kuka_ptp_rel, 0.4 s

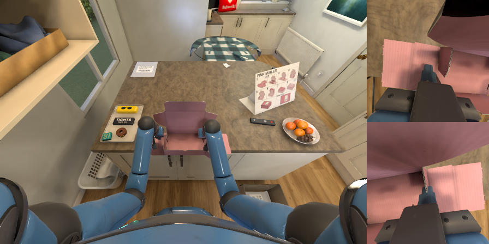R joints -12 10 109 -4 -98 10, 540 -129 964, 34 1 -94, 1 -100 0, 2. L joints -6 11 109 4 -103 8, 536 150 969, 27 -9 -96, -1 -100 10, 0. Torso joints 743. Base. Head 0 52. Camera 102 0 1663, 62 0 -78, 0 -100 0

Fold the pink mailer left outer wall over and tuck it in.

R: PTP_REL {A1 0.05, A2 0.05, A3 -0.11, A4 0.03, A5 0.04, A6 -0.03}
R: GRIP(0.0)
L: PTP_REL {A1 8.00, A2 -16.55, A3 16.05, A4 0.47, A5 13.47, A6 -8.43}
L: GRIP(0.5)
